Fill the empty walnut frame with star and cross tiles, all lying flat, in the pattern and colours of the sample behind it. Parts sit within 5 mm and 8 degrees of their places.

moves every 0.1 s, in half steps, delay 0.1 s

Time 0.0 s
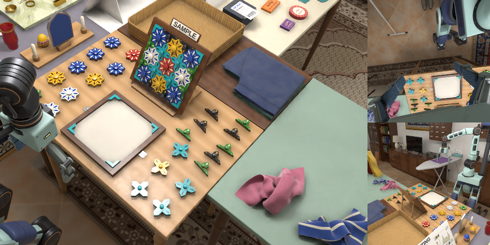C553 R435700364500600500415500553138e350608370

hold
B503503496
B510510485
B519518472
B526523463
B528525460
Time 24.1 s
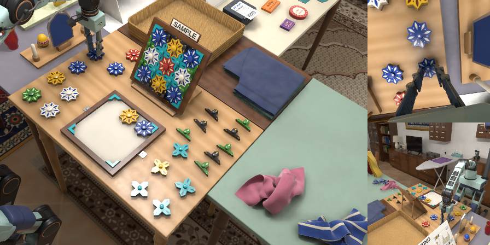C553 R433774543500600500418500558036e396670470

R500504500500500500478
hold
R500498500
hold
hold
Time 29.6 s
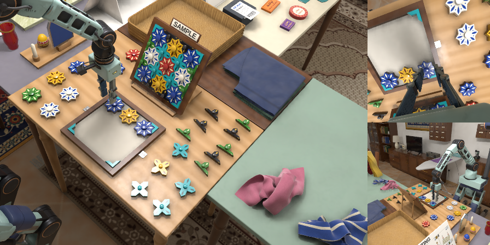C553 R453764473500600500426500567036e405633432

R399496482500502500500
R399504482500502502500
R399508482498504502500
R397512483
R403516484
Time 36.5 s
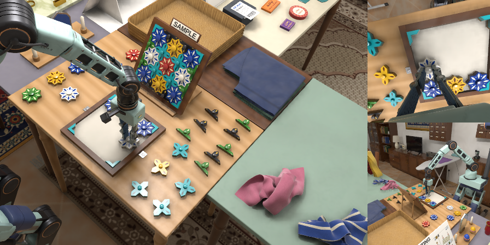C553 R477773436500600500419500559021e420640414

hold
hold
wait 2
R500488500
R500476502
R493462512502500500500
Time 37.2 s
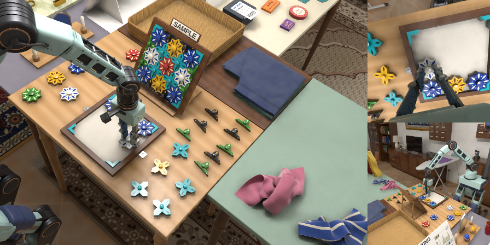C553 R477772436500600500419500559028e419639414

R484456529502500500508
R471460554504500498500
R461472579506500496500
R456486593508500494500
R456496597508500494500
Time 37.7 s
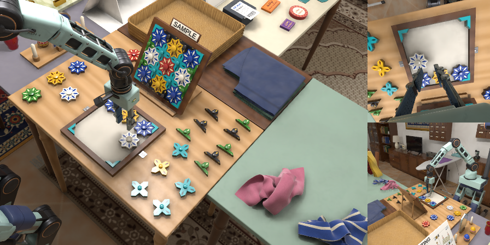C553 R472762447502600503419500559036e412633416

R458500599510500495500
R462500599510498495500
R464500600508498495500
R468500602508500495500
R474500602510500495500
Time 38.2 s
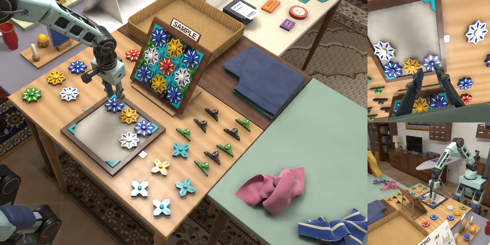C553 R461762474508599510419500558036e406632427

R478500602510500493500
R483500605510500493500
R491500607510500493500
R501500604510500493500
R507502606510498495500
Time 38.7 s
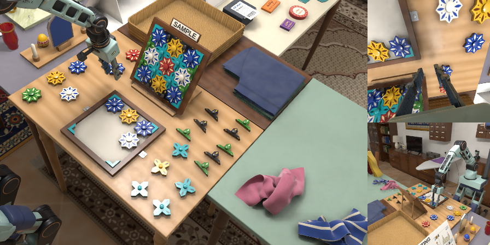C553 R456762503513597518419500558036e402636440

R517504603510498495500
R529506602510500493500
R538510596510500493500
R546516589510500493500
R551518575510500493500
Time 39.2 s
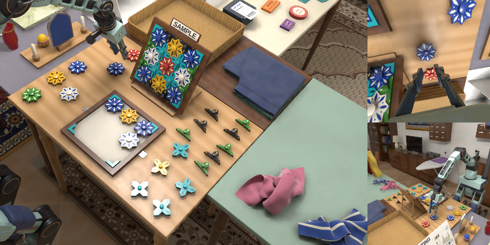C553 R462763531518595525418500558036e404650454

R548516559508500495500
R536510538506500496500
R523508521
R511504509504500498500
R504502504
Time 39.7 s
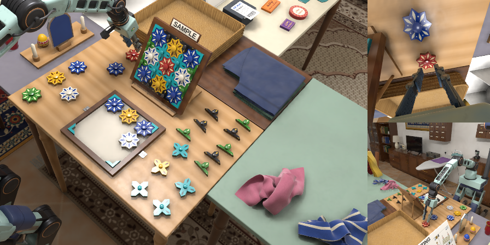C553 R472767545521593530418500558036e408667460

hold
hold
hold
R502506500
R502516500
R502524500
